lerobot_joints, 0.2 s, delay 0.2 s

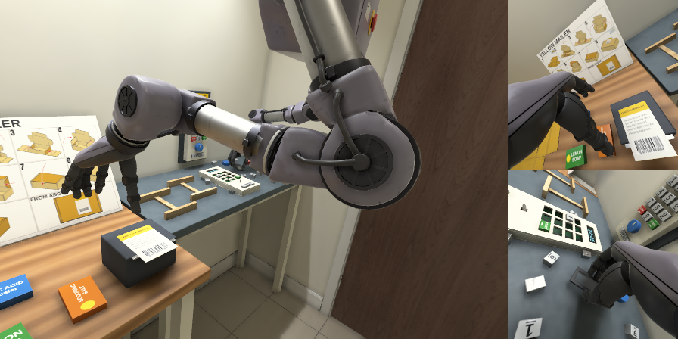R joints 1 37 70 75 -60 -74, 395 -476 32, 0 -1 -100, 68 73 -1, 29, tips 15 24 124, 22 68 125, 5 68 125, -11 40 61, -27 37 56. L joints -42 14 139 3 -60 12, 260 300 188, 0 0 -100, -100 0 0, 96, tips 15 12 123, 26 -105 124, 5 -106 125, -16 -106 122, -40 -102 103. Torso joints 698. Base. Camera -161 618 443, 38 -87 -32, -89 -43 13
{"right_j1.pos": 0.8, "right_j2.pos": 37.4, "right_j3.pos": 69.8, "right_j4.pos": 75.3, "right_j5.pos": -59.7, "right_j6.pos": -74.4, "right_grip.pos": 30, "right_thumb_x.pos": 14.8, "right_thumb_y.pos": 24.1, "right_thumb_z.pos": 124.3, "right_index_x.pos": 22.4, "right_index_y.pos": 68.2, "right_index_z.pos": 124.9, "right_middle_x.pos": 5.0, "right_middle_y.pos": 68.0, "right_middle_z.pos": 125.2, "right_ring_x.pos": -11.4, "right_ring_y.pos": 39.9, "right_ring_z.pos": 61.1, "right_little_x.pos": -27.1, "right_little_y.pos": 37.4, "right_little_z.pos": 55.9, "left_j1.pos": -41.9, "left_j2.pos": 13.6, "left_j3.pos": 139.0, "left_j4.pos": 3.0, "left_j5.pos": -59.9, "left_j6.pos": 11.9, "left_grip.pos": 100, "left_thumb_x.pos": 15.0, "left_thumb_y.pos": 12.0, "left_thumb_z.pos": 123.1, "left_index_x.pos": 25.9, "left_index_y.pos": -105.4, "left_index_z.pos": 124.4, "left_middle_x.pos": 5.0, "left_middle_y.pos": -106.2, "left_middle_z.pos": 125.3, "left_ring_x.pos": -16.1, "left_ring_y.pos": -106.3, "left_ring_z.pos": 121.7, "left_little_x.pos": -39.7, "left_little_y.pos": -102.0, "left_little_z.pos": 103.2, "t1.pos": 698.3, "forward.pos": 0.0, "left.pos": 0.0, "turn_left.pos": 0.0}

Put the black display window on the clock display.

{"right_j1.pos": -7.9, "right_j2.pos": 26.6, "right_j3.pos": 91.6, "right_j4.pos": 38.7, "right_j5.pos": -48.9, "right_j6.pos": -21.3, "right_grip.pos": 15, "right_thumb_x.pos": 15.9, "right_thumb_y.pos": 31.2, "right_thumb_z.pos": 122.5, "right_index_x.pos": 22.5, "right_index_y.pos": 65.0, "right_index_z.pos": 124.3, "right_middle_x.pos": 5.0, "right_middle_y.pos": 64.8, "right_middle_z.pos": 123.6, "right_ring_x.pos": -11.4, "right_ring_y.pos": 40.9, "right_ring_z.pos": 58.5, "right_little_x.pos": -27.1, "right_little_y.pos": 38.4, "right_little_z.pos": 53.2, "left_j1.pos": -41.9, "left_j2.pos": 13.7, "left_j3.pos": 139.0, "left_j4.pos": 3.0, "left_j5.pos": -59.9, "left_j6.pos": 11.9, "left_grip.pos": 100, "left_thumb_x.pos": 15.0, "left_thumb_y.pos": 12.0, "left_thumb_z.pos": 123.1, "left_index_x.pos": 25.9, "left_index_y.pos": -105.4, "left_index_z.pos": 124.4, "left_middle_x.pos": 5.0, "left_middle_y.pos": -106.2, "left_middle_z.pos": 125.3, "left_ring_x.pos": -16.1, "left_ring_y.pos": -106.3, "left_ring_z.pos": 121.7, "left_little_x.pos": -39.7, "left_little_y.pos": -102.0, "left_little_z.pos": 103.2, "t1.pos": 698.2, "forward.pos": 0.0, "left.pos": 0.0, "turn_left.pos": 0.0}
